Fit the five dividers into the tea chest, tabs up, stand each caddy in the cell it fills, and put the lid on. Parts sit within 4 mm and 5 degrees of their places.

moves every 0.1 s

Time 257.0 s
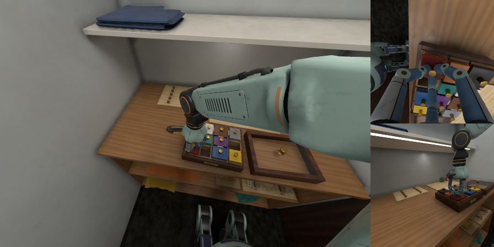C551 R511620317502600499551500586009t500488646i511506646m489506646e547512253

Rt500496500i503502500m497502500
Rt500492500i507504500m493504500
Rt500482500i520511500m481511500
Rt500466499i528516500m471517499
Rt500464498i533519499m474515500
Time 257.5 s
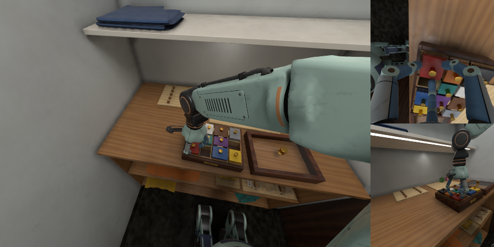C551 R511620317502600499551500586060t500461646i531518646m467519646e547512253

Rt500478499i529517498m484510500
Rt500494501
Rt500502501i501501500
Rt500503501i493496502
Ri491495502
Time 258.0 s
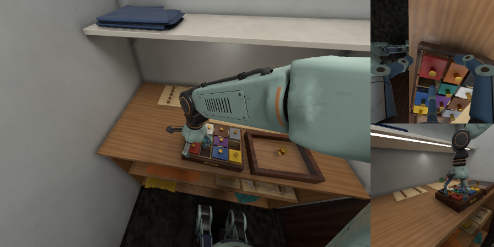C551 R511621317502600499551500586089t500449646i548528646m456525646e547512253

hold
R500496500
R500486500
R504480504501501500500
R514480514503503500500
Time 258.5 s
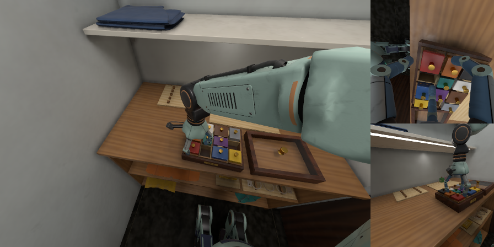C551 R513614319502600500552499586086t500449646i544526646m456525646e548512251

R525485525504504500500
R534492533505505500500
R538498537507506500500
R538500538508506501500
R539501538508506501500
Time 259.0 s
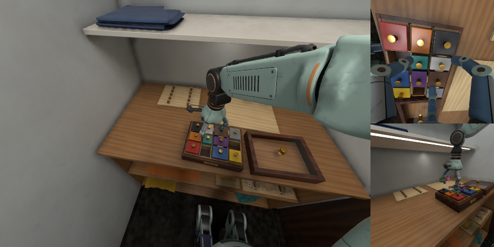C551 R532611337500599511560491579086t500449646i544526646m456525646e551512253

R539501539508506500500
R539500539508506500500
R539500539508506501500
R540500539508506501500
R539501538507506501500
